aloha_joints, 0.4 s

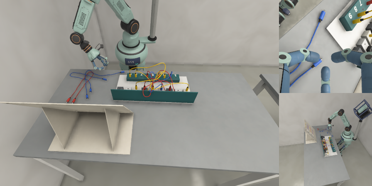R joints 52 24 114 41 66 -90, 307 -215 96, 21 56 -80, 95 8 30, 25, tips 0 -21 133, 18 10 133, -18 10 132. Torso joints 255. Base. Camera 1130 -36 688, -67 6 -74, 11 99 -2
[0.914, 0.426, 1.984, 0.721, 1.150, -1.578, 0.18, 0.000, -0.021, 0.133, 0.018, 0.010, 0.133, -0.018, 0.010, 0.132, 0.255, 0.000, 0.000, 0.000]

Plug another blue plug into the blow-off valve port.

[0.952, 0.568, 1.837, 0.743, 1.140, -1.544, 0.18, 0.000, -0.021, 0.133, 0.018, 0.010, 0.133, -0.018, 0.011, 0.133, 0.255, 0.000, 0.000, 0.000]
